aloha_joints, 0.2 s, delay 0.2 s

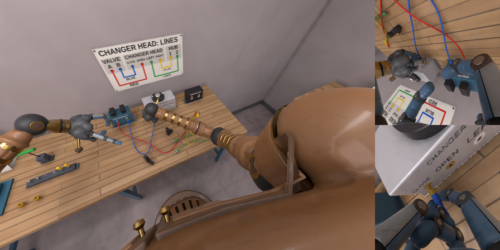R joints 32 37 -73 98 10 -81 -133, 791 -57 55, 59 1 -81, -81 -1 -59, 0, tips 0 27 137, 16 2 181, 0 -22 94, -13 1 180. L joints 70 71 -92 115 86 -61 -24, 665 207 211, 26 -56 -79, -32 72 -62, 26, tips 0 23 163, 146 0 158, 0 -22 163, -146 0 157. Torso joints 394. Base. Camera 102 -30 808, 52 -26 -81, -44 -90 0
[1.218, 1.238, -1.603, 2.004, 1.505, -1.059, -0.425, 0.13, 0.000, 0.023, 0.163, 0.146, 0.000, 0.158, 0.000, -0.022, 0.163, -0.146, 0.000, 0.157, 0.552, 0.642, -1.276, 1.708, 0.171, -1.420, -2.326, 0.00, 0.000, 0.027, 0.137, 0.016, 0.002, 0.181, 0.000, -0.022, 0.094, -0.013, 0.001, 0.180, 0.394, 0.000, 0.000, 0.000]

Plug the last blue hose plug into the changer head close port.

[1.217, 1.237, -1.603, 2.002, 1.506, -1.060, -0.426, 0.13, 0.000, 0.023, 0.162, 0.145, 0.000, 0.158, 0.000, -0.023, 0.162, -0.147, 0.000, 0.156, 0.540, 0.655, -1.266, 1.691, 0.179, -1.412, -2.326, 0.00, 0.000, 0.035, 0.122, 0.006, -0.001, 0.177, 0.000, -0.022, 0.103, -0.004, 0.001, 0.176, 0.394, 0.000, 0.000, 0.000]
